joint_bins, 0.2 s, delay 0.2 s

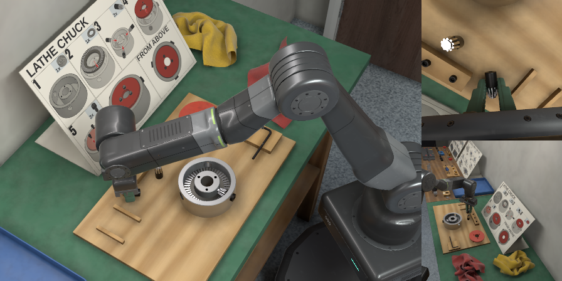R joints 16 44 63 0 72 -1, 614 -224 29, 0 0 -100, 25 97 0, 17. Torso joints 347. Camera 715 489 1147, -23 -55 -80, -92 39 -1

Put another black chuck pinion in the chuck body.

128 128 128 128 128 128 75 128
